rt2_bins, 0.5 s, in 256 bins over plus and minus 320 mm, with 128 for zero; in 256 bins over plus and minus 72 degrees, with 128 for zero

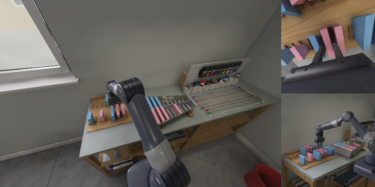R 614 188 133, 0 0 -100, 1 -100 0, 35. Base. Camera 23 132 760, 73 -20 -65, -26 -97 0

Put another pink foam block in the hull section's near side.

0 128 129 117 128 127 128 181 128 128 128
